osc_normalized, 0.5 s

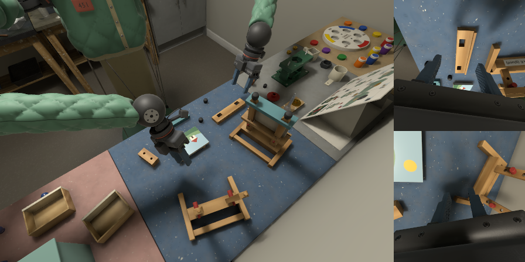R 770 103 124, 41 22 -88, 70 55 46, 34. L 527 454 105, 17 -32 -93, 98 14 13, 68. Camera 1037 70 691, -52 17 -83, 38 92 -4

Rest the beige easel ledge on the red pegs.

[0.000, 0.000, 0.000, 0.000, 0.000, 0.000, 0.39, 0.059, 0.164, -0.236, -0.213, 0.150, 0.193, -0.24]
